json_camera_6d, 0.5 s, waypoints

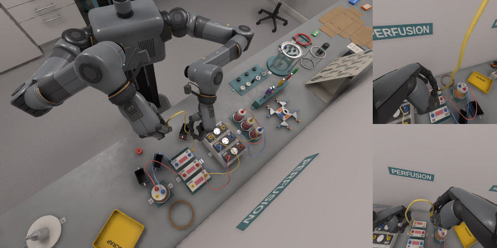R -63 4 506, 34 22 91, 37 86 -34, 0, tips 15 42 122, 25 61 126, 6 47 120, -14 43 56. L 21 37 669, -55 54 64, -58 -79 17, 0, tips 17 -39 108, 24 -51 109, 6 -45 65, -13 -42 58. Base. Camera 1780, 6 -40 -92
{"right": {"position": [-0.063, 0.004, 0.506], "rotation": [0.862, -0.460, -0.211, 0.375, 0.861, -0.345], "gripper": 0.000, "thumb": [0.015, 0.042, 0.122], "index": [0.025, 0.061, 0.126], "middle": [0.006, 0.047, 0.120], "ring": [-0.014, 0.043, 0.056]}, "left": {"position": [0.021, 0.037, 0.669], "rotation": [-0.598, 0.277, -0.752, -0.584, -0.793, 0.172], "gripper": 0.000, "thumb": [0.017, -0.039, 0.108], "index": [0.024, -0.051, 0.109], "middle": [0.006, -0.045, 0.065], "ring": [-0.013, -0.042, 0.058]}, "base": [0.000, 0.000, 0.000]}

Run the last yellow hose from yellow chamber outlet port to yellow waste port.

{"right": {"position": [-0.058, -0.018, 0.450], "rotation": [0.859, -0.461, -0.221, 0.374, 0.862, -0.342], "gripper": 0.000, "thumb": [0.028, 0.086, 0.093], "index": [0.022, 0.024, 0.107], "middle": [0.006, 0.032, 0.109], "ring": [-0.013, 0.043, 0.056]}, "left": {"position": [0.021, 0.052, 0.700], "rotation": [-0.565, 0.254, -0.785, -0.560, -0.817, 0.138], "gripper": 0.000, "thumb": [0.018, -0.043, 0.106], "index": [0.024, -0.046, 0.106], "middle": [0.006, -0.045, 0.065], "ring": [-0.013, -0.042, 0.058]}, "base": [0.000, 0.000, 0.000]}
